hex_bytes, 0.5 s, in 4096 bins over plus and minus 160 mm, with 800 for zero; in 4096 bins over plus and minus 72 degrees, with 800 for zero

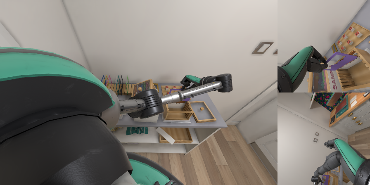R 566 113 -57, -24 -3 97, 92 32 24, 96, tips 15 -12 123, 21 106 124, 4 106 125, -13 107 122, -28 104 102. L 267 440 445, -48 87 10, 5 14 -99, 0, tips 15 -40 125, 17 -52 126, 7 -44 66, -10 -42 59, -21 -40 54. Base. Head 45 46. Camera 669, 0 72 69, 100 0 0

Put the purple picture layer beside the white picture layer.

80080080080080080000080080080080080080080080080080080080080080080084180E8867EC80F7D9FFF800800800800800800800800800800800800800800800800800800800800
